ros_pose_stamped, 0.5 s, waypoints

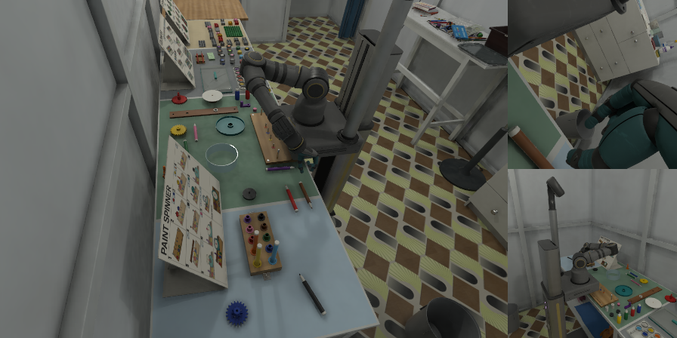R 155 288 112, -1 28 -96, -100 -4 0, 16, tips 12 19 104, 13 60 106, 6 36 62. Base. Camera 524 905 858, -17 -65 -74, -98 20 5
pose: {position: {x: 0.1554, y: 0.2877, z: 0.1116}, orientation: {x: -0.713, y: 0.687, z: 0.100, w: 0.098}}
gripper: {position: 0.0163}
thumb: {thumb_x: 0.0125, thumb_y: 0.0191, thumb_z: 0.1044}
index: {index_x: 0.0130, index_y: 0.0597, index_z: 0.1056}
middle: {middle_x: 0.0057, middle_y: 0.0363, middle_z: 0.0621}
base: {forward: 0.0000, left: 0.0000, turn_left: 0.000}

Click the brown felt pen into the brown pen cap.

pose: {position: {x: 0.1568, y: 0.2838, z: 0.0751}, orientation: {x: -0.713, y: 0.687, z: 0.101, w: 0.098}}
gripper: {position: 0.0119}
thumb: {thumb_x: 0.0125, thumb_y: 0.0226, thumb_z: 0.1039}
index: {index_x: 0.0125, index_y: 0.0552, index_z: 0.1051}
middle: {middle_x: 0.0057, middle_y: 0.0368, middle_z: 0.0615}
base: {forward: 0.0000, left: -0.0003, turn_left: 0.000}
